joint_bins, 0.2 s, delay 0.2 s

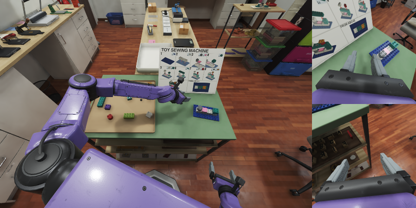R joints 130 135 -14 131 147 -43 -90, 336 -260 719, 82 0 -57, 0 -100 0, 94. L joints 81 41 79 103 24 40 48, 610 43 886, 66 -45 -60, -56 -83 0, 44. Torso joints 726. Base. Head 23 54. Camera 118 29 1432, 54 23 -81, 39 -92 0

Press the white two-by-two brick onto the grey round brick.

128 128 128 128 128 128 128 255 126 139 127 138 107 154 145 120 128 128 128 128 128 128
